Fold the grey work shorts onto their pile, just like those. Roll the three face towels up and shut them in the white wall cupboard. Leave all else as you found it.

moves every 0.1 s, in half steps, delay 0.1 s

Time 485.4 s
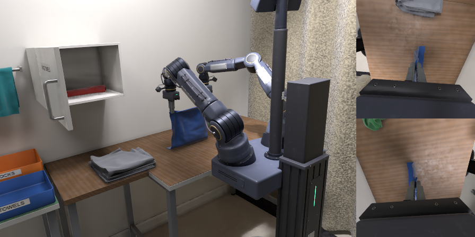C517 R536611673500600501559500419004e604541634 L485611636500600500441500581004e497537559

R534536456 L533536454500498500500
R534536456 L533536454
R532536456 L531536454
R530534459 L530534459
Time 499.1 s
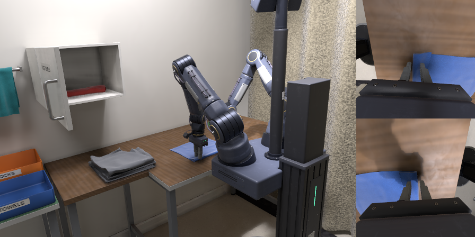C517 R564665631497600504558505419023e603539632 L517665598497600503442496582023e504537566

R500516500 L500516500
L500504500
R500500500
hold
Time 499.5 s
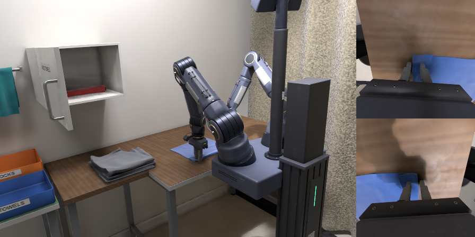C517 R564668632497600504558505419023e602540633 L517668598497600504442495581023e505538567

hold
R499500498500500500497 L499500498500500500497
hold
hold
hold
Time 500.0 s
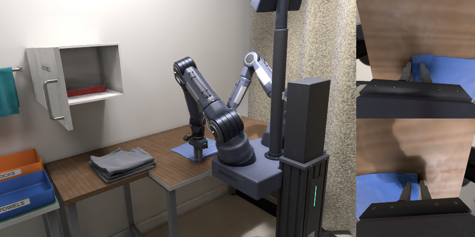C517 R564668632497600504558505419023e601540633 L517668598497600504442495582021e505538567

L501502498500500500497
R501500498500500500497
L501502498500500500497
R501500498500500500497
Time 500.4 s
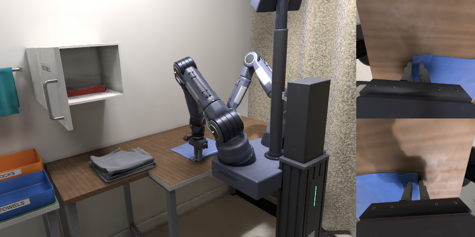C517 R564668632497600504558505419017e601540633 L517668598497600504442495581017e505538567

hold
hold
R501502498500500500497 L501502498499500498497
hold
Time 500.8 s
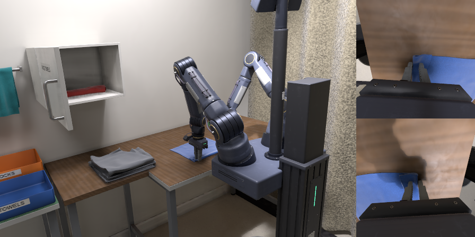C517 R564668632497600504558506419012e601540633 L517668598497600504442495582016e504538567

R503500497499500498497 L499502498500500500497
hold
R502502499500500500497 L499502498500500500497
hold
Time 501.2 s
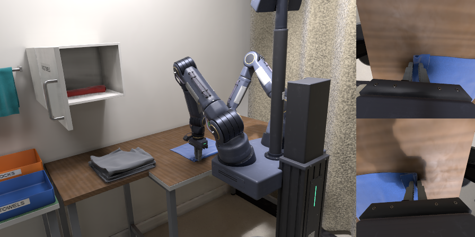C517 R564668632497600504558505419005e601540633 L517668598497600504442495582013e504538567

L499502498500500500497
hold
L499502498500500500497
hold
hold
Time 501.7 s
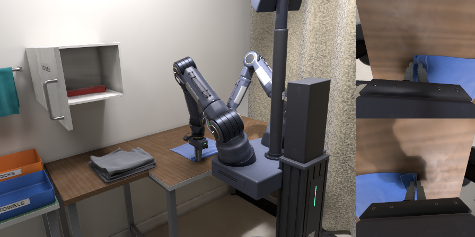C517 R564668632497600504558506419005e601540633 L517668598498600504442495582011e504538567

hold
L499502498500500500497
L499502498500500500507
L499502498498500501507
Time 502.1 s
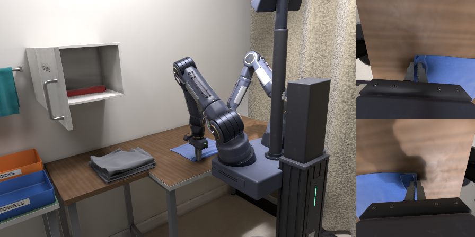C517 R564668632497600504558506419005e601540633 L517668598498600504442495582009e504538567

hold
hold
hold
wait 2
R502494501489500491500 L497498497490498494500
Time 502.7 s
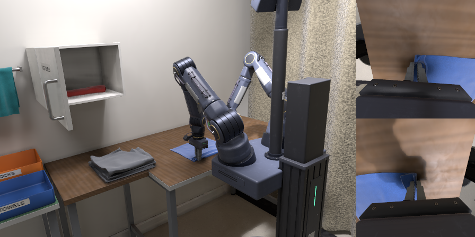C517 R564668632497600504558506419005e601540633 L517668598498600504442496582008e504538567

R504488501476500482500 L495490495477498485500
R504486499469500477500 L494488493470498481507
R503488497470500479500 L496488495470500479507
R504486499470500479500 L499488496470500479507
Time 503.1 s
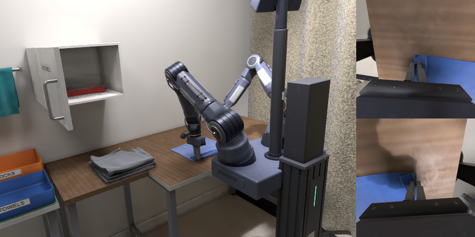C517 R564666632510599487557483420005e607547640 L516666598509599487442516580006e493544564

R502488501469500477500 L499488496469500477500
R501488502469500477500 L497488497470500479507
R501490502469500477500 L496488499470500479500
R501490504470500479500 L496488501470500479507
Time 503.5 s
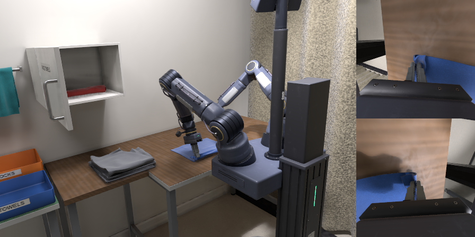C517 R564664632525591466553458426004e605556645 L516664598524591466447541574005e487554565

R501490504470500479500 L496490501469500477500
R499488504470500479500 L496490501469500477500
R499490504469500477500 L494490502470500479500
R499492504471500477500 L494490502470500479500
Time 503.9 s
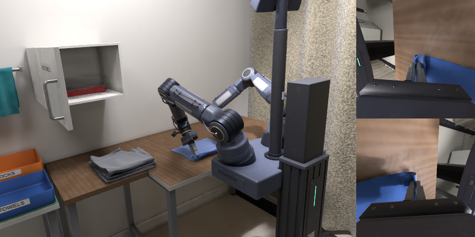C517 R563662633537577447545436438004e600567647 L515662599537577449455563563005e485565571

R499492504471500477500 L494492502470500479500
R498492507471500479500 L494494502468500480500
R498494507470500479500 L493494504470500479500
R496496509477498483500 L492496508475500484500
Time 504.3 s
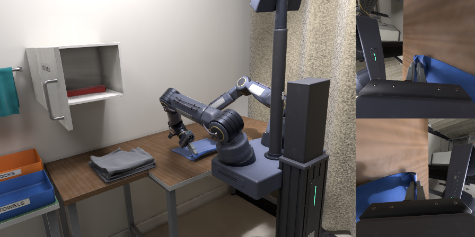C517 R562660635547558433533418453004e592580648 L514661601548558434466581547005e487578577

R495500512485498490500 L490498509485502490500
R492504515497500497500 L487504512495502497500
R488510518504500501500 L486508516505500503500
R493506514507498502500 L491506511505500505500
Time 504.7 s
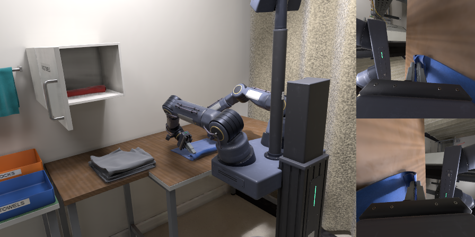C517 R559662638549553431530415457004e588587646 L512662604550553432469585543005e489585580

R500502506
hold
L497498497
R504498499 L499496496
R505494496505500503500 L502492491503500503500
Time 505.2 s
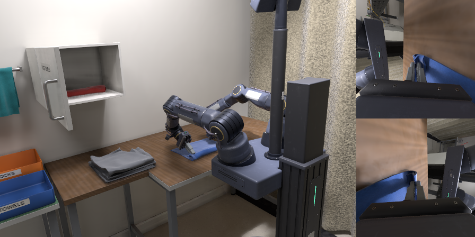C517 R559662639549554432531416456004e588587646 L511662604549555432468584544005e489585580

R508488492507500504500 L507486488505502505500
R510484491507500504500 L505482488505502505500
R509484494507500504500 L504482491505500505500
R505486496507500504500 L502484493505500505500
